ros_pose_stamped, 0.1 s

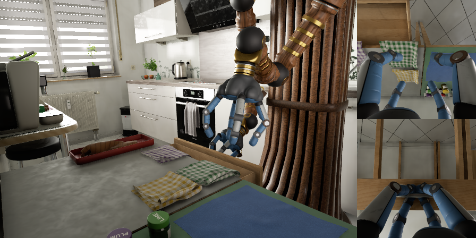R 444 -114 676, 89 0 -46, 32 71 62, 3, tips 0 -13 177, 9 -1 176, 1 10 177, -9 -1 176. L 644 166 886, 30 0 -95, -67 71 -21, 104, tips 0 62 179, 62 0 179, 0 -62 179, -62 0 179. Base. Camera 1173 630 1100, -58 -79 -22, -80 60 -5
right_pose: {position: {x: 0.4441, y: -0.1139, z: 0.6761}, orientation: {x: 0.325, y: 0.789, z: 0.196, w: 0.482}}
right_gripper: {position: 0.0029}
right_thumb: {thumb_x: 0.0000, thumb_y: -0.0128, thumb_z: 0.1767}
right_index: {index_x: 0.0093, index_y: -0.0013, index_z: 0.1759}
right_middle: {middle_x: 0.0013, middle_y: 0.0097, middle_z: 0.1765}
right_ring: {ring_x: -0.0088, ring_y: -0.0007, ring_z: 0.1763}
left_pose: {position: {x: 0.6438, y: 0.1661, z: 0.8864}, orientation: {x: -0.374, y: 0.914, z: -0.058, w: 0.142}}
left_gripper: {position: 0.1042}
left_thumb: {thumb_x: 0.0000, thumb_y: 0.0619, thumb_z: 0.1787}
left_index: {index_x: 0.0615, index_y: -0.0003, index_z: 0.1786}
left_middle: {middle_x: -0.0003, middle_y: -0.0619, middle_z: 0.1789}
left_ring: {ring_x: -0.0615, ring_y: 0.0002, ring_z: 0.1789}
base: {forward: 0.0000, left: 0.0000, turn_left: 0.000}

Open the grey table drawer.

right_pose: {position: {x: 0.4370, y: -0.1138, z: 0.6770}, orientation: {x: 0.327, y: 0.791, z: 0.196, w: 0.478}}
right_gripper: {position: 0.0000}
right_thumb: {thumb_x: 0.0000, thumb_y: -0.0025, thumb_z: 0.1702}
right_index: {index_x: -0.0058, index_y: -0.0004, index_z: 0.1663}
right_middle: {middle_x: -0.0001, middle_y: -0.0065, middle_z: 0.1661}
right_ring: {ring_x: 0.0076, ring_y: 0.0004, ring_z: 0.1656}
left_pose: {position: {x: 0.6438, y: 0.1663, z: 0.8864}, orientation: {x: -0.375, y: 0.914, z: -0.058, w: 0.142}}
left_gripper: {position: 0.1044}
left_thumb: {thumb_x: 0.0000, thumb_y: 0.0621, thumb_z: 0.1787}
left_index: {index_x: 0.0617, index_y: -0.0003, index_z: 0.1786}
left_middle: {middle_x: -0.0003, middle_y: -0.0621, middle_z: 0.1789}
left_ring: {ring_x: -0.0617, ring_y: 0.0002, ring_z: 0.1789}
base: {forward: -0.0001, left: 0.0000, turn_left: 0.000}
